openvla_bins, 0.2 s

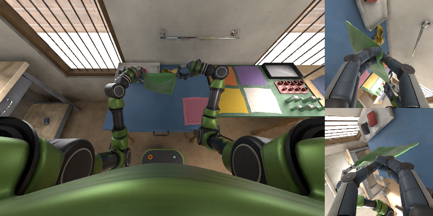R 102 -220 689, -70 1 71, 59 57 57, 0, tips 0 -5 143, 12 3 144, -12 7 145. L -129 -214 687, 35 -32 88, 29 -86 -43, 0, tips 0 7 146, 12 -4 146, -12 -6 147. Base. Head 0 63. Camera 1575, 0 -45 -89

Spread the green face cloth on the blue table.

130 116 137 128 129 130 0 128 128 128 128 128 128 128 128 128 130 116 136 128 128 128 0 128 128 128 128 128 128 128 128 128 128 128 128 128 128
